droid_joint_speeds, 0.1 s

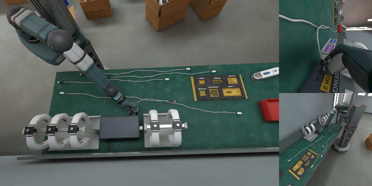R joints -91 74 81 -30 -56, 62 693 38, 49 48 -73, -68 73 2, 2, tips 18 36 124, 15 62 126, 6 45 63. Torso joints 716. Base. Camera 162 855 989, -25 -22 -94, -60 80 -3

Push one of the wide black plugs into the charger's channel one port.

[-0.04, -0.04, 0.08, -0.04, 0.02, 1.00, 0.000, 0.000, 0.000, 0.000, 0.000, 0.000, 0.000, 0.000, 0.000, 0.000, 0.000, 0.000, 0.00]
